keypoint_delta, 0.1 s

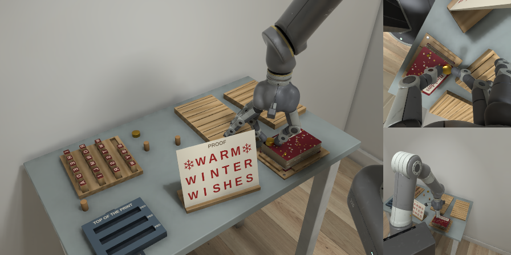R 202 623 783, 0 100 0, -94 0 35, 19, tips 0 -22 175, 30 112 167, 0 20 177, -30 110 169. Base. Camera 692, -1 60 80, 100 2 0

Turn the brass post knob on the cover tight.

R500500501481500496520500504t500511496i500492505m500485495r500495503 B500500500
